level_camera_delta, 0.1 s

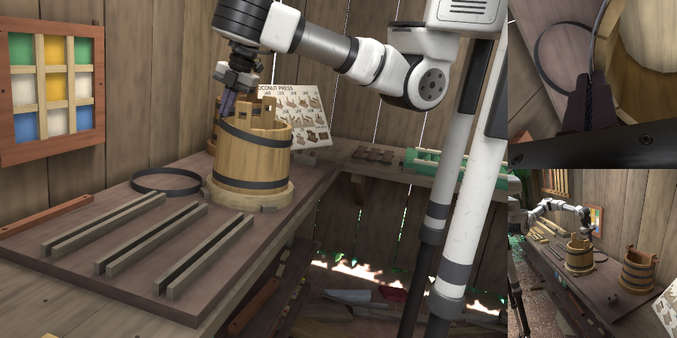R -63 182 1130, -25 96 10, 89 27 -36, 3. Base. Camera 430, 3 29 96, 100 -10 0

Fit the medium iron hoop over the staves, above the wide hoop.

R501500499502500506497 B500500500
